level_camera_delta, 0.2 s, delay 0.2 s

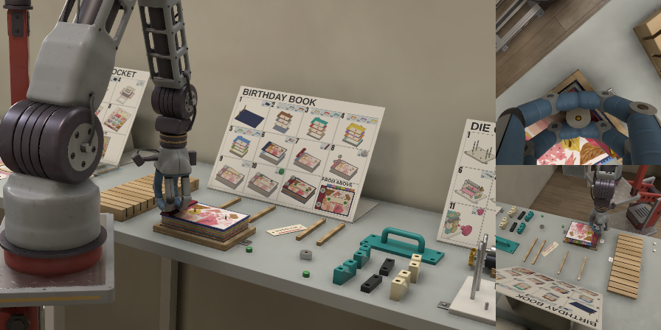R -140 510 1419, 0 100 1, -41 -1 91, 0, tips 18 -4 129, 18 5 129, -18 5 130, -18 -4 130. Base. Camera 557, 2 27 96, 100 -6 0

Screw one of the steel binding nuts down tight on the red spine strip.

R500500500500612501500t501517486i500475479m500474477r500525477 B500500500
